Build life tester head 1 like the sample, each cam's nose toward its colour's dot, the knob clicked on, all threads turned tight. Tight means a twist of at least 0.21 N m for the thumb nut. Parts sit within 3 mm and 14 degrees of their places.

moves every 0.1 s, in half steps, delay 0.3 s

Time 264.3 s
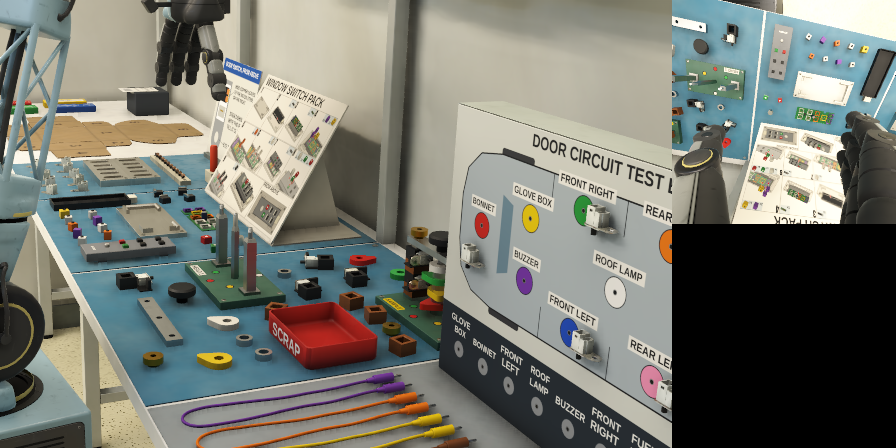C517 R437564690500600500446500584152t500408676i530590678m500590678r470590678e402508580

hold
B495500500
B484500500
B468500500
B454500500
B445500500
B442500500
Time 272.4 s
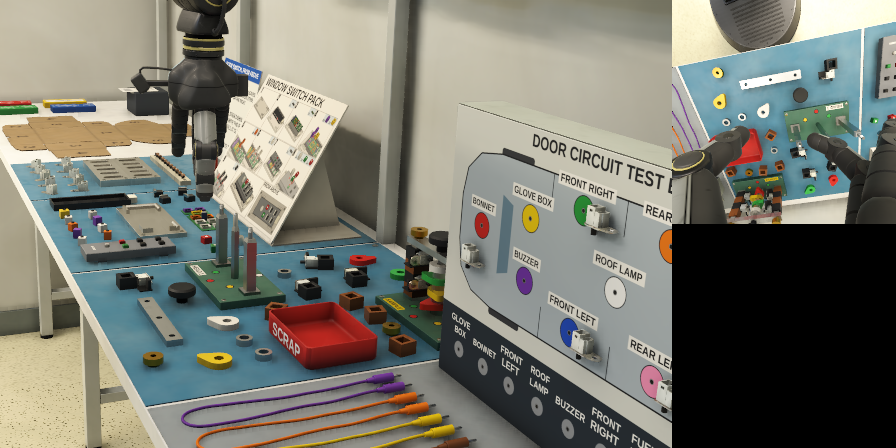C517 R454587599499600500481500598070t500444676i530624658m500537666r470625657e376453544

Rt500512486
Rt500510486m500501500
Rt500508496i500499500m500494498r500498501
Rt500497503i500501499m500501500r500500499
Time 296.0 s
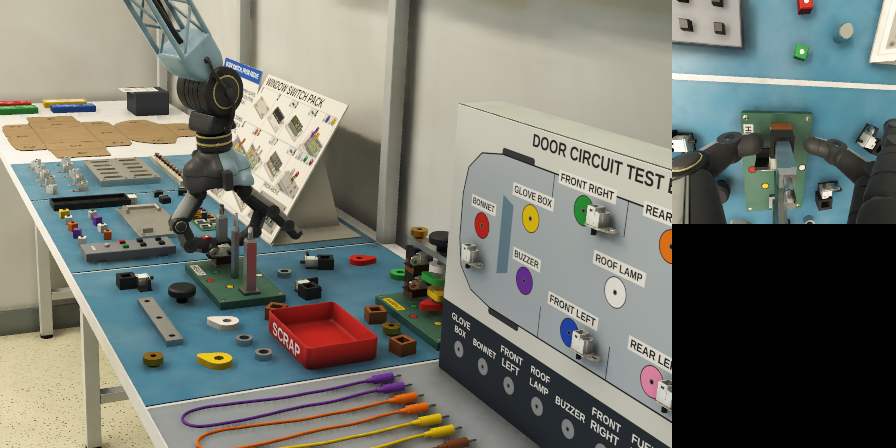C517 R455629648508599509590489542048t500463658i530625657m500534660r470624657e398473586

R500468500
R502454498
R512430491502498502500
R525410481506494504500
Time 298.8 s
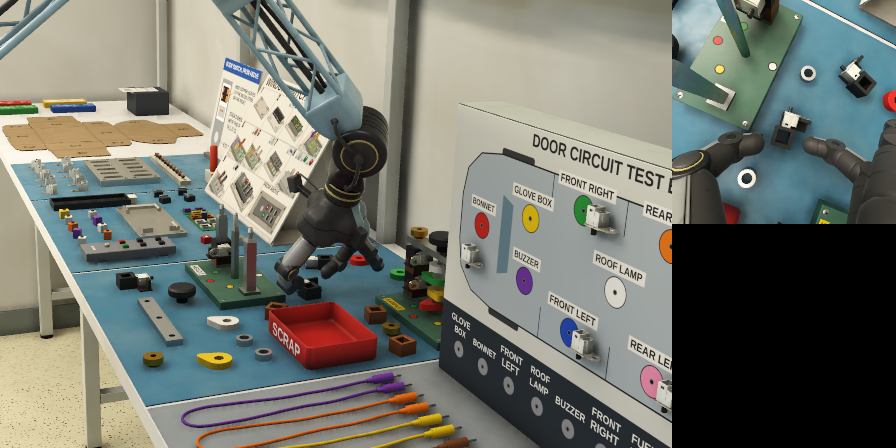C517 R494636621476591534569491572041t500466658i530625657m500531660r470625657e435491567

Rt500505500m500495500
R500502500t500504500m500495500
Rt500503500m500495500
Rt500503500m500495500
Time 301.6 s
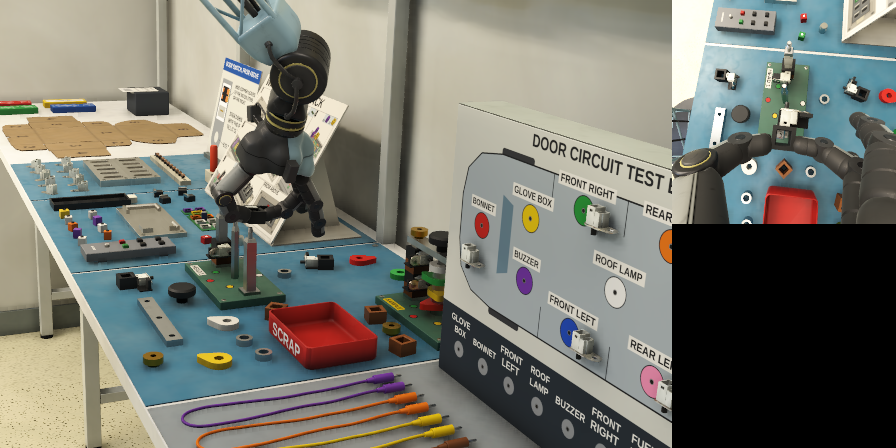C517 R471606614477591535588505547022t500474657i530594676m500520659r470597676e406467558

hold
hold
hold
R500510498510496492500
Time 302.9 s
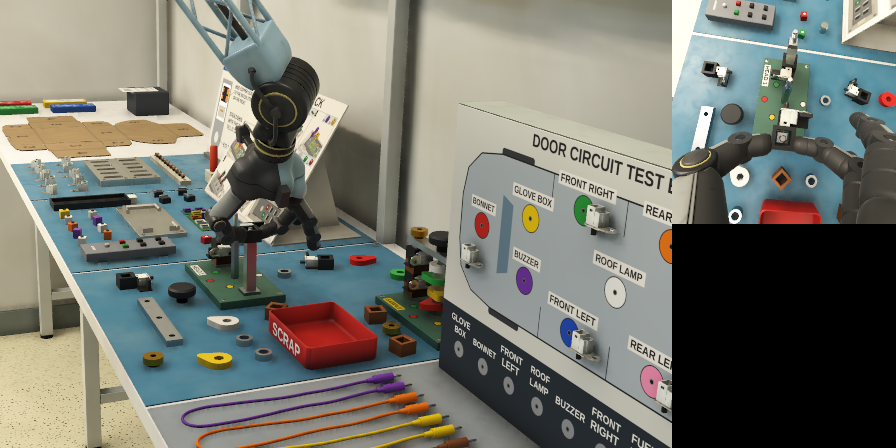C517 R470615614481589542587495549022t500474657i530594676m500520659r470596676e411469557

R500570500
R500566500
R500546500
R500528500
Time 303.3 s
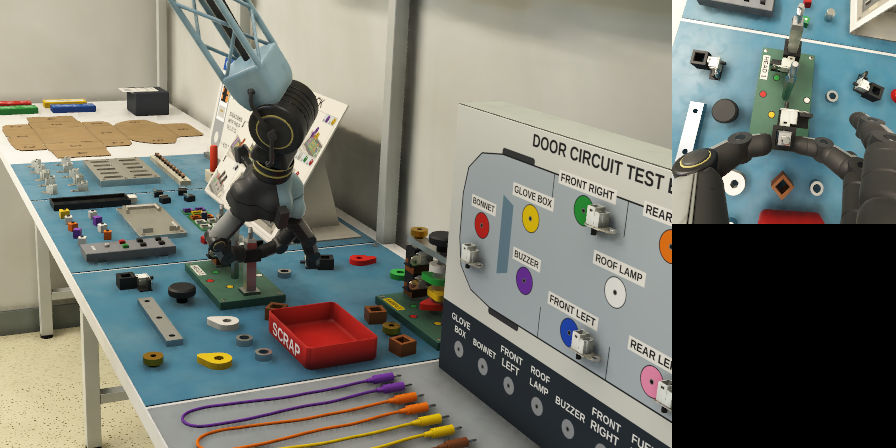C517 R470626614482589542587494549022t500474657i530594676m500520659r470596676e418474559

R500512500
hold
hold
Rt500507497m500488494
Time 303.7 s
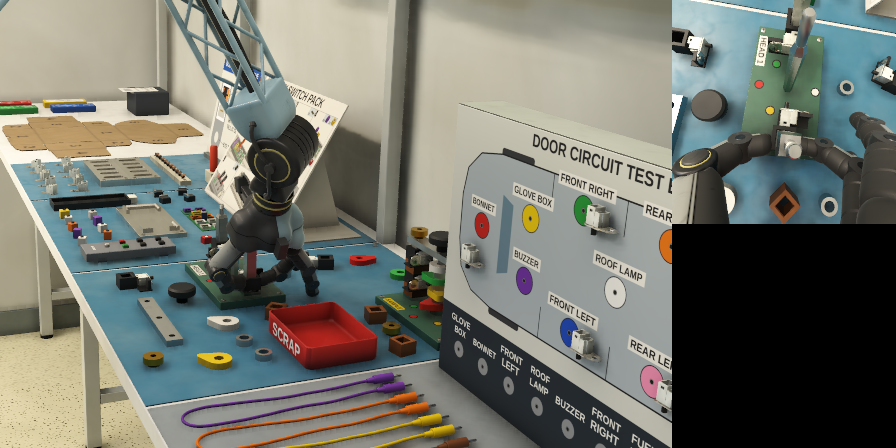C517 R470634614482589542587494549022t500474657i530594676m500520659r470596676e423477559

Rt500499500m500499500
Rm500500501
Rt500499500m500501500
Rt500499500
Ri500502499m500501499r500502499
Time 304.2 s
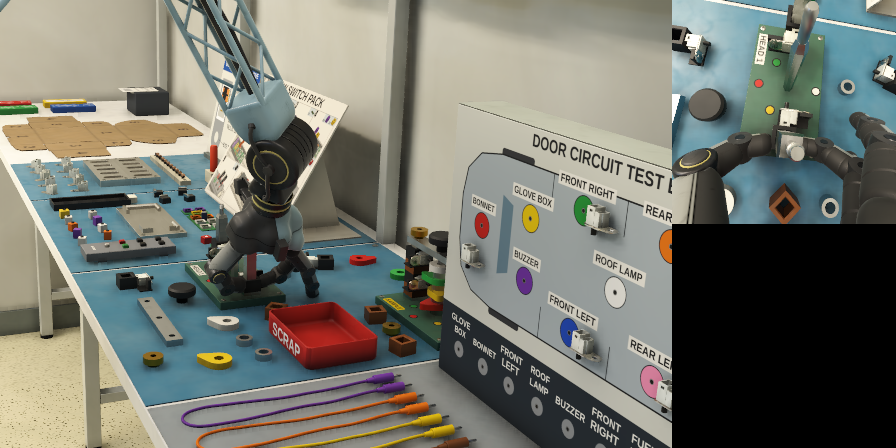C517 R470635614483589543587494549023t500474657i530594676m500520660r470596676e423477559

Rt500495500i500506498m500506499r500506497
Rt500491500i500518491m500511499r500515492
Rt500488503i500518490m500513500r500521486
Rt500493502i500516490m500509501r500521485
Rt500497501i500515489r500515489
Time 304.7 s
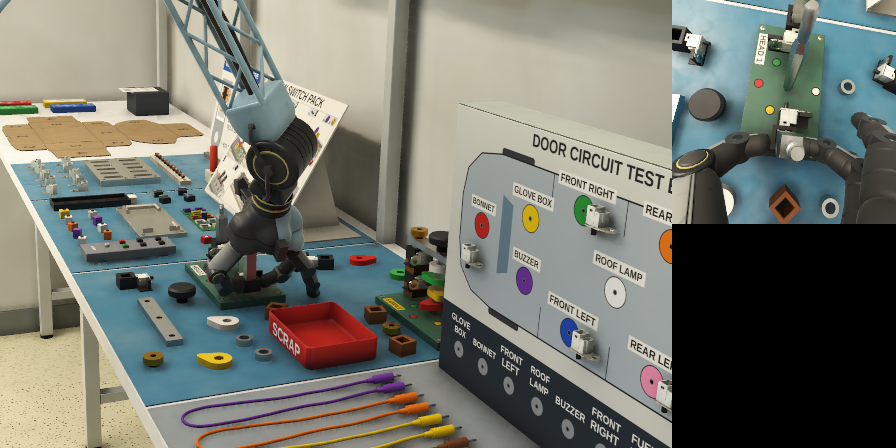C517 R471635614482589542587494549033t500469657i530601673m500526659r470602674e423477559

Rr500509493
Rt500501499i500508493
Rr500502498
Ri500503498
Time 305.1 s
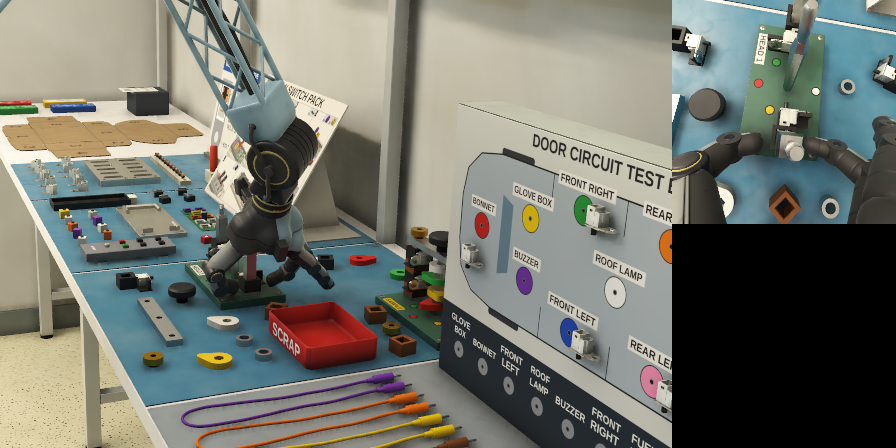C517 R471635614482589542587494549049t500462659i530620661m500535660r470623659e423477559

R500498500
R500492500
R500484500
R504476496500496500500
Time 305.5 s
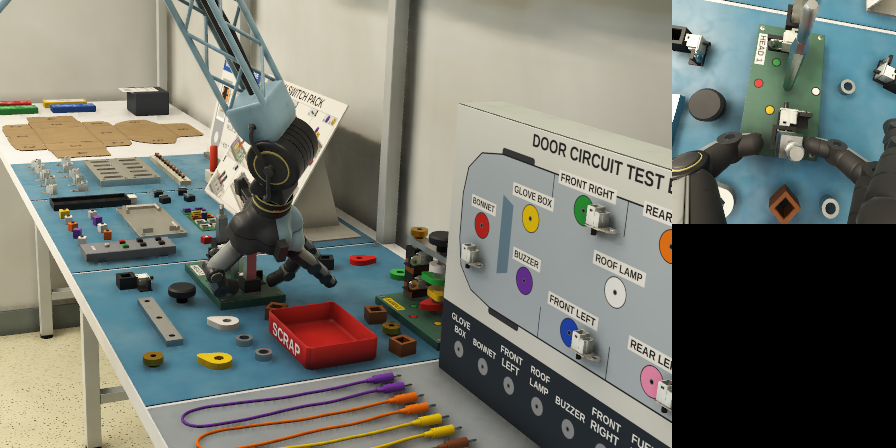C517 R471635614482589542587494549048t500463658i530625656m500535660r470624657e423477559

R514474489496490498500
R537478474492476492500
R564488455485458483500
R585496438481444477500
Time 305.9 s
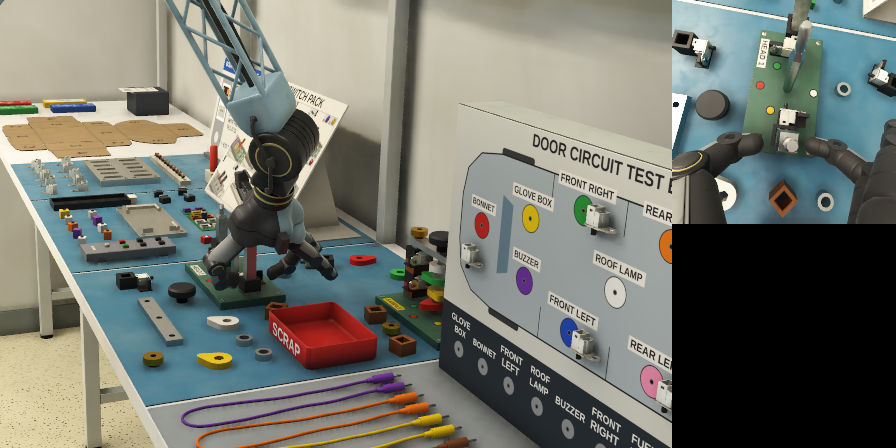C517 R472630613481589541586494551048t500463658i530625657m500535660r470625657e421476559

R595500429479436473500e517518519
R597500427483434469500e517516511
R597500427486434467500
R597502425490434464500
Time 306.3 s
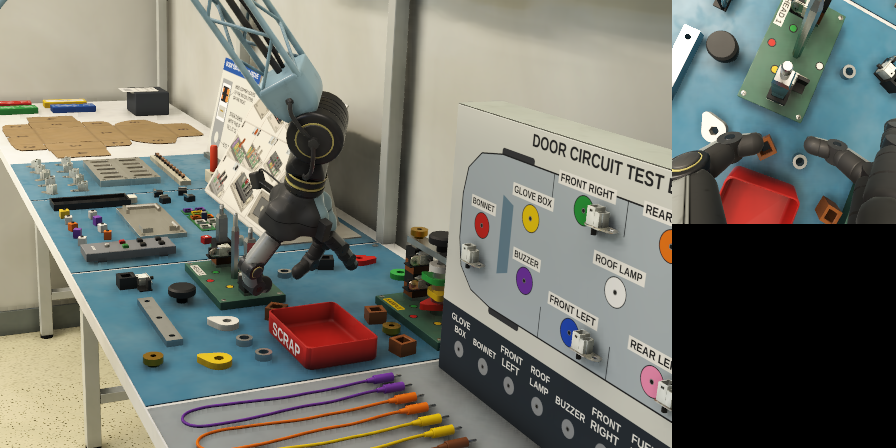C517 R487629601483596524560491580048t500463658i530625657m500535660r470625657e423478561

R596502423494434462500
R593502426498438464500
R583506432502444468500
R571508441505450472500
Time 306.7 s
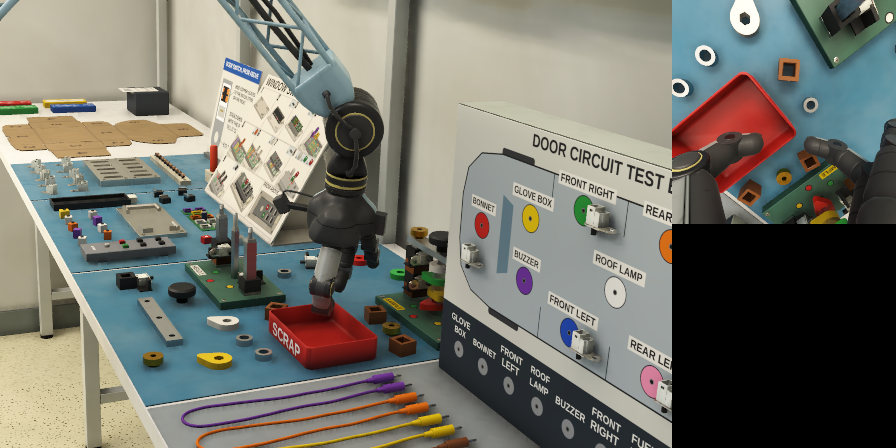C517 R508629586499599513514488598048t500463658i530625657m500535660r470625657e427480557

R556508453505460478500
R540506466505472484500
R527506481504484490500
R515504487504490494500
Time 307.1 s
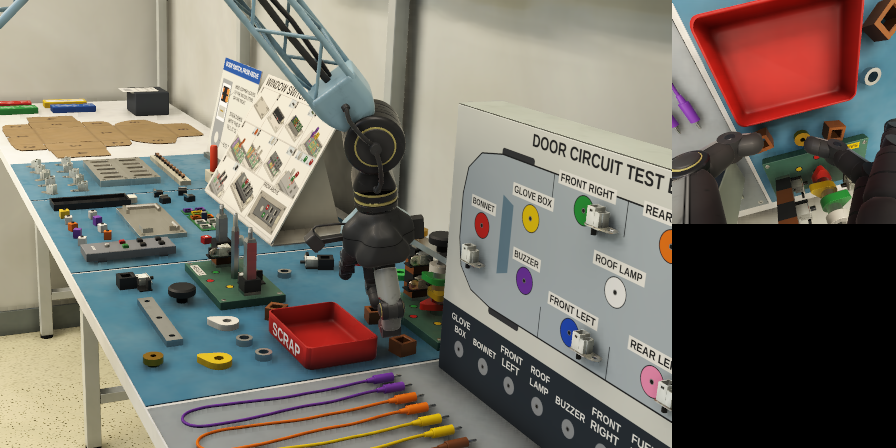C517 R523630573513598517475486596048t500463658i530625657m500535660r470625657e433482542

R506502494502496496500
hold
hold
hold
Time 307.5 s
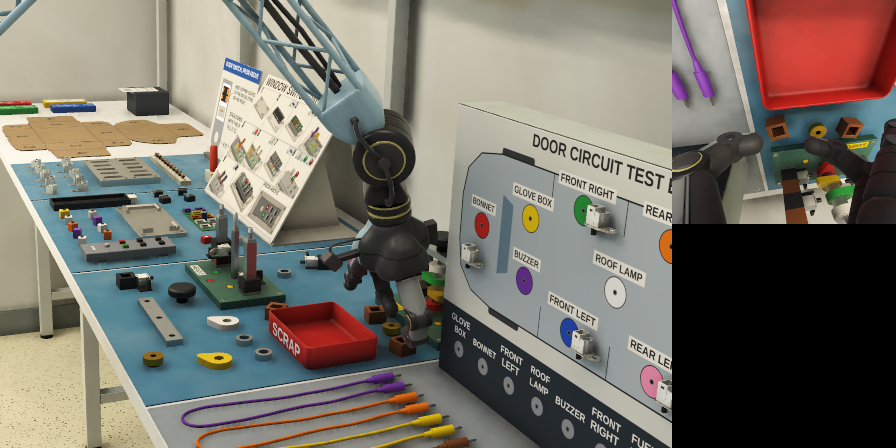C517 R528631570516596521465486593048t500463658i530625657m500535660r470625657e436484536

hold
R500512498t500502500m500497500
R500524496t500505500m500495500
R500534496
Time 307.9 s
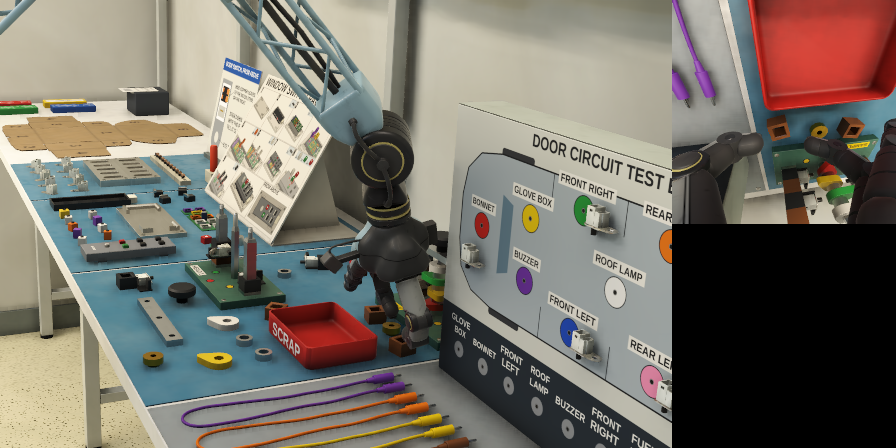C517 R528631570517596521466486593048t500463658i530625657m500535660r470625657e435484536

R500532498m500495500
R498524500t500504500m500495500
R500514500t500506500m500495500
R500506500m500495500
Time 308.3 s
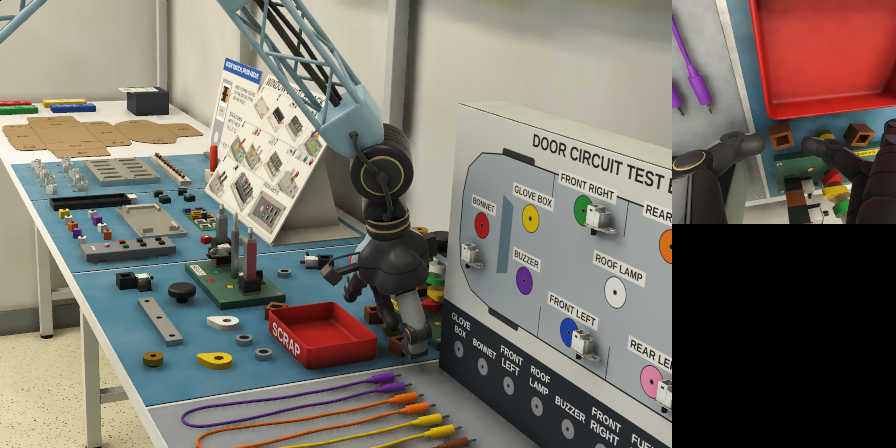C517 R528637570516596521466486593039t500467658i530625657m500530660r470625657e438487535

Rm500495500
Rt500503500m500495500
Rm500495500
Rt500500499i500499501m500496498r500499501
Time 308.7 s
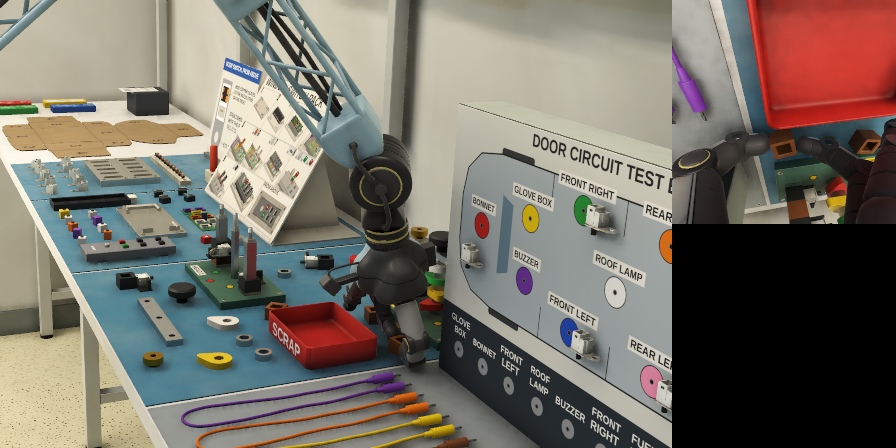C517 R528639570517596520466486593029t500472658i530625657m500524660r470625657e439488535

Rt500506497i500496504m500488494r500494505
Rt500511494i500493506m500480489r500493506
Rt500512494i500491507r500492506
Rt500510496i500489508m500486494r500492506
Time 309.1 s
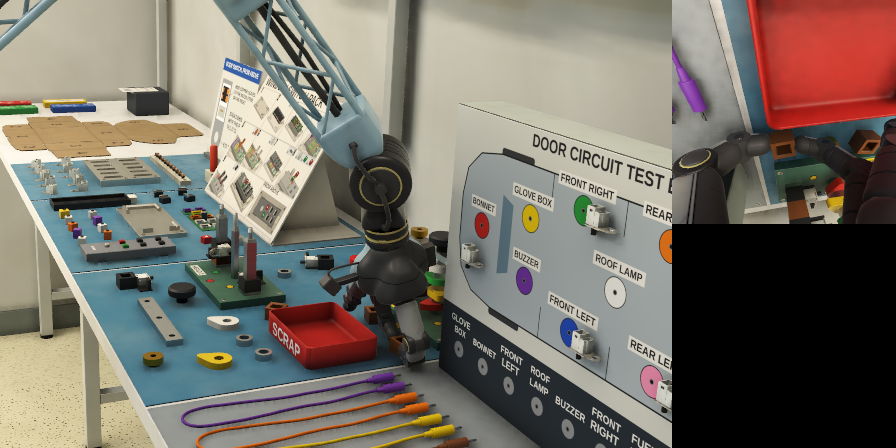C517 R528639570517596520466486593025t500473657i530624657m500521659r470624658e439488536

Rt500507498i500491506m500492497r500492506
Rr500492505
Rr500492505
R500498500m500491496r500492505
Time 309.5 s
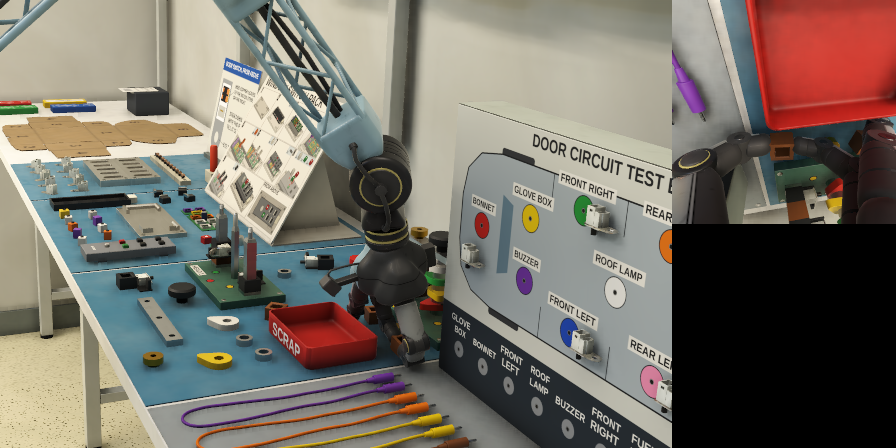C517 R527639570517596520466486593022t500473657i530607671m500519659r470614665e439488535

R500488500t500508497m500488495r500492505
R498478502500502500500t500510496i500505497m500486494r500492505
R486464511500510500500t500506497i500505497m500491496r500491504
R473458521498520500500r500493503
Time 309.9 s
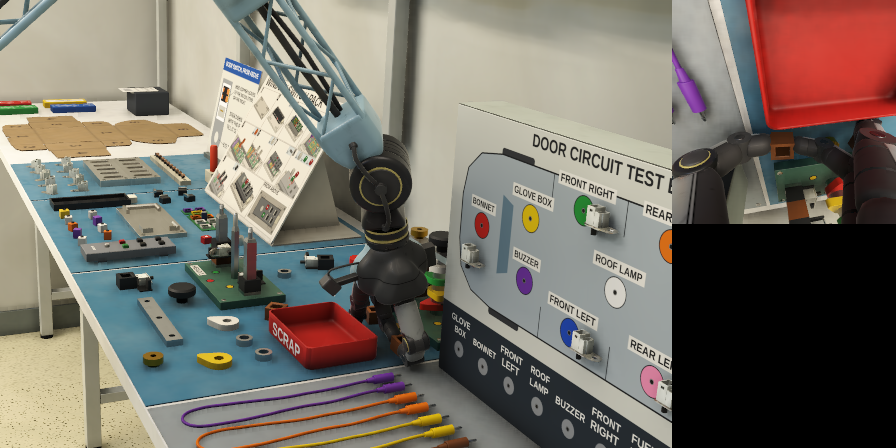C517 R527638570517596521466486593023t500474657i530602674m500520659r470605671e439487535

R456458536496532498500t500507497m500489495r500495502
R444466545496540498500t500509496m500487494e441456563
R440470549494544500500t500511495m500484492e441462559
R440472547494544500500t500512494m500481490e441466559
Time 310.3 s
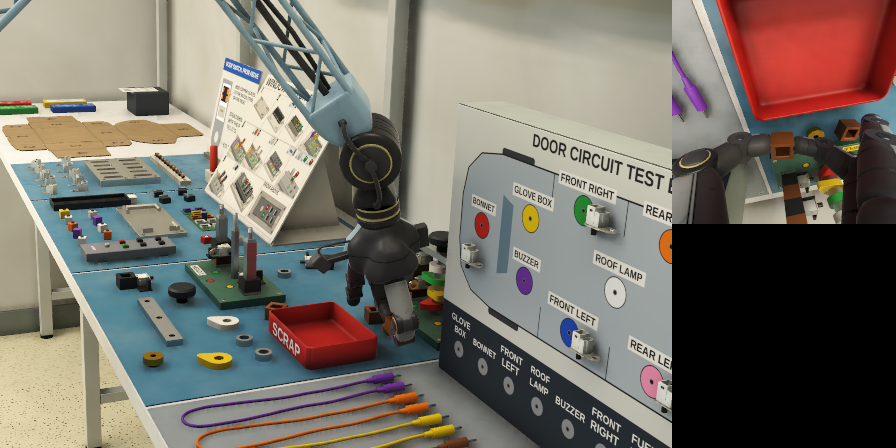C517 R522630574520596517479487597023t500474657i530607671m500520659r470596675e431480542

R440472551494544500500t500513493m500479489e441470561
R440472549496544500500t500514493m500478488e441474559
R442472547496544502500e445478555
R442474547496544502500m500479489e448482546
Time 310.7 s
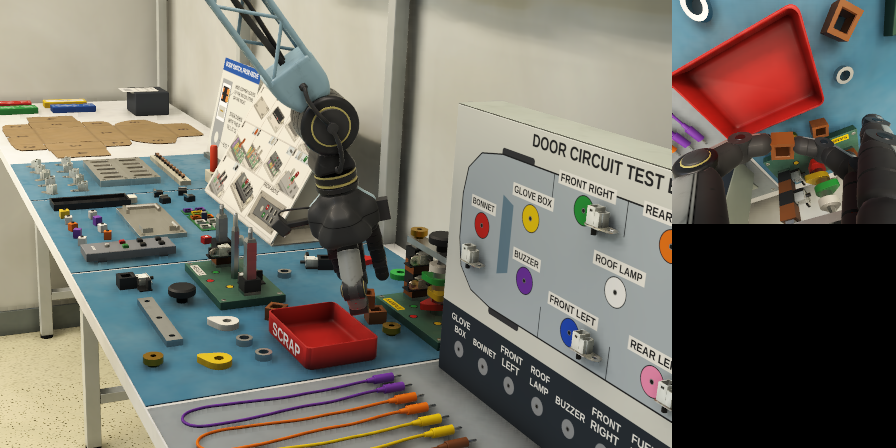C517 R510624584524597507510490599022t500474657i530607671m500519659r470595676e418473554

R442472549494544502500e452484538
R440472549494544502500e457488530
R440470551494546502500e457488532
R438470553496548502500e456492538
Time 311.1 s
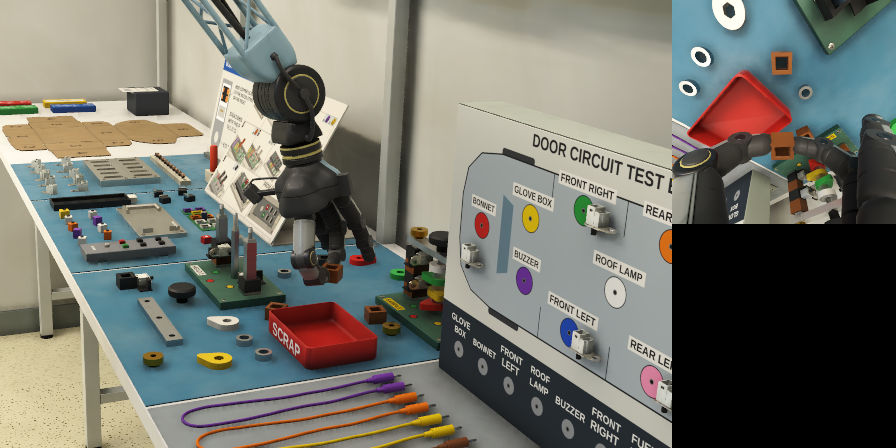C517 R498619593524597497541492591022t500474657i530607671m500519659r470595676e407468564

R433468557496552504500e452494544
R423464564496558504500e452496544
R427464562496556504500
R442470549496544504500
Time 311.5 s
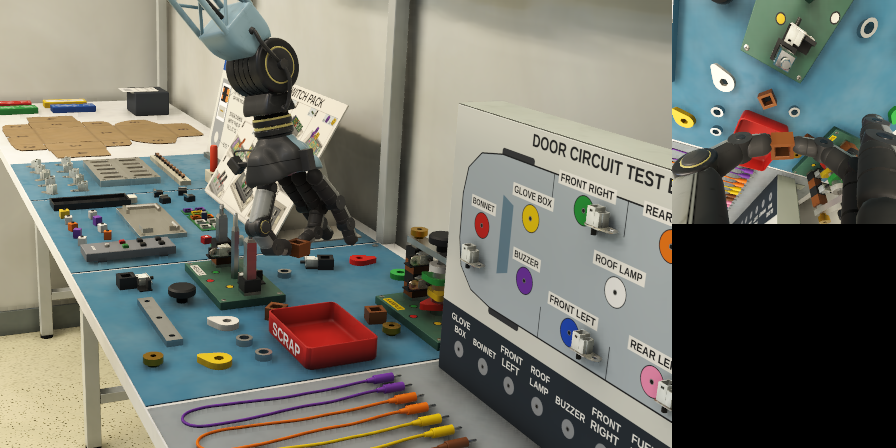C517 R484612604520597487570496572022t500474657i530607671m500519659r470595676e397466571

R461482532498532504500
R477490519498520504500
R487494513498510502500
R494498504500504502500t500513493m500480490r500499501
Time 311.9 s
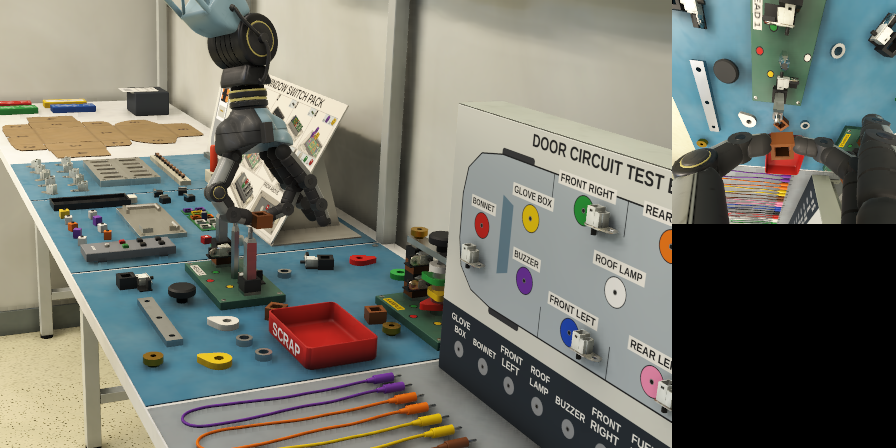C517 R472606614512597480589498545022t500474657i530607671m500519659r470595676e390465577

Rt500510495i500499500m500486493r500497501
Rt500506497i500499501m500491497
Rr500498501
Ri500497501r500501500
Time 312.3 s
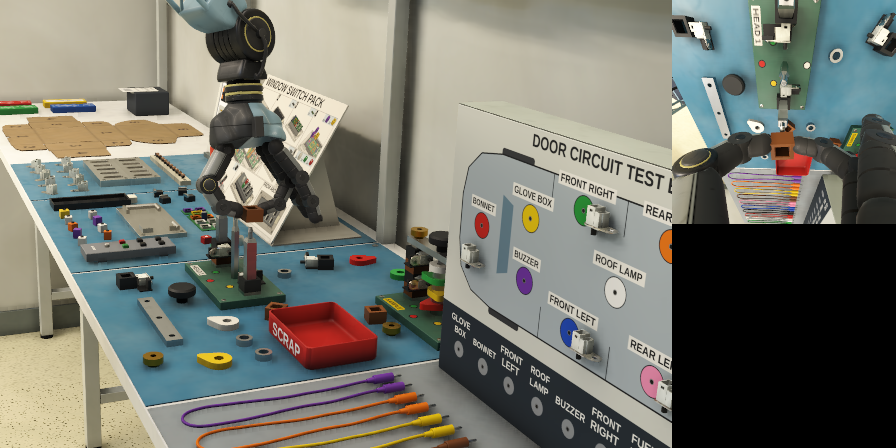C517 R470605616510597479591500541022t500474657i530607671m500519659r470594677e390466577

Ri500499501
hold
Ri500498501m500490495r500501499
R500504502502502496500i500502499
